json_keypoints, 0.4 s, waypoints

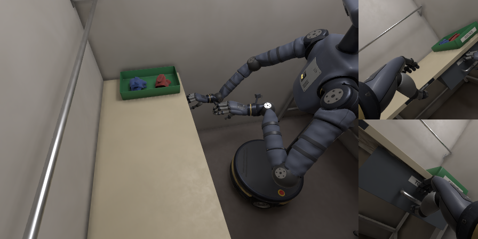R 684 -62 707, 74 36 -57, 52 25 82, 46, tips 15 16 124, 21 77 125, 4 78 125, -12 78 122, -28 80 110. L 472 136 902, 62 4 -79, -79 -5 -62, 73, tips 15 -2 124, 21 -91 125, 5 -91 125, -13 -91 122, -28 -92 108. Base. Camera 521 836 1636, 16 -63 -76, -97 -25 0
{"right": {"points": [595.8, -105.1, 776.1, 667.1, -70.3, 680.2, 701.1, -53.8, 734.3], "thumb": [15.2, 16.5, 124.4], "index": [21.0, 77.1, 125.2], "middle": [3.8, 77.7, 125.4], "ring": [-12.1, 78.1, 122.0], "little": [-28.0, 80.2, 109.6]}, "left": {"points": [398.5, 131.4, 996.6, 435.7, 133.3, 873.3, 509.0, 138.2, 930.9], "thumb": [15.2, -2.5, 124.4], "index": [20.8, -90.6, 125.4], "middle": [4.5, -91.0, 125.2], "ring": [-13.0, -91.1, 121.9], "little": [-27.8, -92.4, 108.1]}, "base": [0.0, 0.0, 0.000]}

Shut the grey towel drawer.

{"right": {"points": [560.4, -123.2, 800.8, 629.2, -89.2, 701.8, 667.1, -71.3, 760.6], "thumb": [15.2, 13.0, 124.3], "index": [21.0, 79.9, 125.1], "middle": [3.8, 80.5, 125.3], "ring": [-12.1, 81.0, 122.0], "little": [-27.9, 82.0, 109.4]}, "left": {"points": [398.2, 131.1, 996.8, 435.5, 133.0, 873.6, 508.7, 137.9, 931.1], "thumb": [15.1, -2.4, 124.1], "index": [20.8, -90.8, 125.4], "middle": [4.6, -90.8, 125.0], "ring": [-13.0, -91.3, 121.9], "little": [-28.2, -91.9, 108.6]}, "base": [0.1, 0.0, 0.001]}
